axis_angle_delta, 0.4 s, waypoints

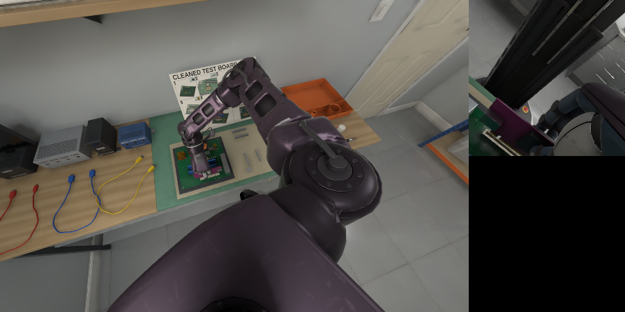R 367 -130 94, -1 0 -100, -91 41 0, 8, tips 12 28 104, 20 49 105, 4 49 105, -8 36 47, -18 35 42. Base. Head -42 62. Camera 100 -45 707, 35 -32 -88, -67 -74 0

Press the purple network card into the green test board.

position: 0.0 -0.1 -0.2; rotation: 0.59 -0.81 0.00 0.3; gripper: 0.0; thumb: 0.2 1.6 -0.6; index: -0.2 -0.9 -0.4; middle: 0.0 -0.7 -0.3; ring: 0.0 0.0 0.0; little: 0.0 0.0 0.0
base: 0.0 0.0 0.0
